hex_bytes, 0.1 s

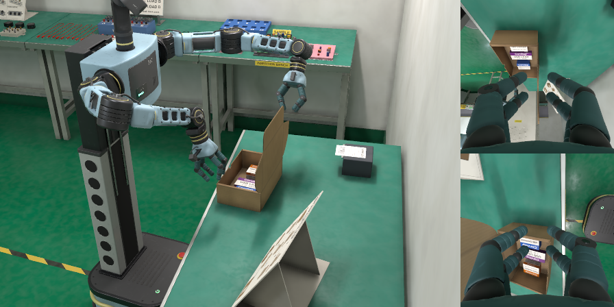R -77 1045 1549, 32 94 -13, -87 34 35, 29, tips 19 -22 131, 19 23 131, -19 23 131, -19 -22 131. L 199 929 1818, -23 80 -56, 92 0 -38, 30, tips 19 23 131, 19 -23 131, -19 -23 131, -19 23 131. Base. Camera 1193, -1 53 85, 100 2 0

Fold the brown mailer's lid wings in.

7F77906D2800800800BDF80080080080080080080080080080080080081D7F4821800800800BB5800800800800800800800800800800800800800800800
